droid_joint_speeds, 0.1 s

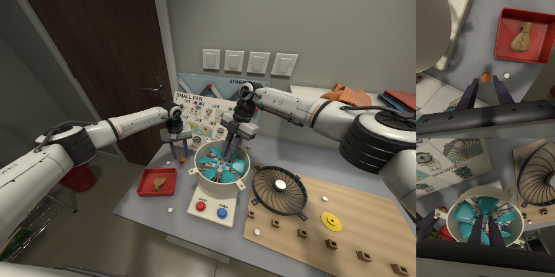R joints 90 2 -100 45 -64 87 -103, 526 7 152, -26 20 -94, -60 -80 0, 17. L joints 72 29 -81 62 -104 83 60, 579 233 52, 0 0 -100, -46 89 0, 44. Torso joints 391. Base. Head 10 42. Camera 152 15 586, 73 13 -67, 18 -98 0

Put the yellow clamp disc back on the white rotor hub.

[0.19, 0.07, 0.08, 0.12, 0.06, 0.16, 0.10, 0.87, -0.14, -0.07, -0.04, -0.15, -0.06, -0.18, -0.05, 0.66, 0.000, 0.000, 0.000, 0.00, 0.00, 0.00]
